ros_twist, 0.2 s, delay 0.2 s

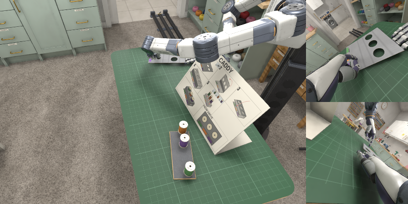R 397 78 743, 28 10 -96, 90 33 30, 30, tips 56 104 74, 27 144 97, 4 153 102, -17 145 98, -40 122 85. L 629 198 811, -15 -5 -99, -39 92 2, 0, tips 33 -78 94, 29 -110 121, 5 -40 64, -10 -38 59, -22 -38 55. Base. Camera 291 1112 1593, 24 -60 -76, -93 -37 0

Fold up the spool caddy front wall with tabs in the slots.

right_twist: {linear: {x: 0.000, y: 0.000, z: 0.000}, angular: {x: 0.00, y: 0.00, z: 0.00}}
right_gripper: {position: 0.030}
right_thumb: {thumb_x: 0.000, thumb_y: 0.000, thumb_z: 0.000}
right_index: {index_x: 0.000, index_y: 0.000, index_z: 0.000}
right_middle: {middle_x: 0.000, middle_y: 0.000, middle_z: 0.000}
right_ring: {ring_x: 0.000, ring_y: 0.000, ring_z: 0.000}
right_little: {little_x: 0.000, little_y: 0.000, little_z: 0.000}
left_twist: {linear: {x: -0.002, y: 0.012, z: -0.054}, angular: {x: -0.01, y: 0.03, z: 0.01}}
left_gripper: {position: 0.000}
left_thumb: {thumb_x: 0.000, thumb_y: 0.000, thumb_z: 0.000}
left_index: {index_x: 0.000, index_y: 0.000, index_z: 0.000}
left_middle: {middle_x: 0.000, middle_y: 0.000, middle_z: 0.000}
left_ring: {ring_x: 0.000, ring_y: 0.000, ring_z: 0.000}
left_little: {little_x: 0.000, little_y: 0.000, little_z: 0.000}
cmd_vel: {linear: {x: 0.000, y: 0.000}, angular: {z: 0.00}}
